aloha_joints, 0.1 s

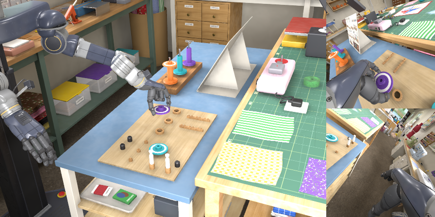R joints 43 49 -34 118 35 -115 18, 457 -258 172, 0 0 -100, 100 0 0, 96, tips 15 -12 123, 21 106 124, 4 106 125, -13 107 122, -28 104 102. L joints 37 65 -72 92 23 -111 113, 562 254 94, 25 -8 -96, -27 -96 0, 42, tips 15 -8 124, 15 -86 126, 6 -45 63, -10 -43 56, -22 -42 51. Torso joints 528. Base. Camera 1282 -827 808, -48 73 -48, 85 53 -5
[0.642, 1.130, -1.258, 1.612, 0.395, -1.936, 1.969, 0.44, 0.015, -0.008, 0.124, 0.015, -0.086, 0.126, 0.006, -0.045, 0.063, -0.010, -0.043, 0.056, -0.022, -0.042, 0.051, 0.754, 0.848, -0.599, 2.065, 0.605, -2.010, 0.311, 1.00, 0.015, -0.012, 0.123, 0.021, 0.106, 0.124, 0.004, 0.106, 0.125, -0.013, 0.107, 0.122, -0.028, 0.104, 0.102, 0.528, 0.000, 0.000, 0.000]

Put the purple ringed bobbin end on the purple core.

[0.788, 1.158, -1.245, 1.690, 0.439, -1.931, 1.885, 0.28, 0.016, -0.027, 0.123, 0.016, -0.066, 0.124, 0.006, -0.045, 0.063, -0.010, -0.043, 0.055, -0.021, -0.042, 0.051, 0.754, 0.847, -0.599, 2.065, 0.604, -2.010, 0.311, 1.00, 0.015, -0.012, 0.123, 0.021, 0.106, 0.124, 0.004, 0.106, 0.125, -0.013, 0.107, 0.122, -0.028, 0.104, 0.102, 0.528, 0.000, 0.000, 0.000]
